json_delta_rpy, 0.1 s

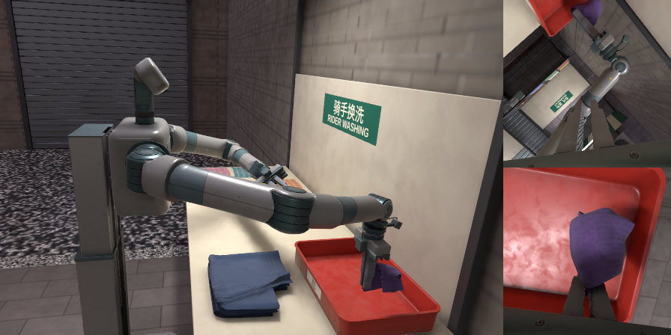R 733 -366 118, 0 0 -100, 0 -100 0, 8. L 539 -102 334, 17 -98 0, 81 14 56, 13. Base. Camera 169 -1229 775, 20 94 -29, 98 -20 4

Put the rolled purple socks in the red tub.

{"right": {"grip": 0.05}}
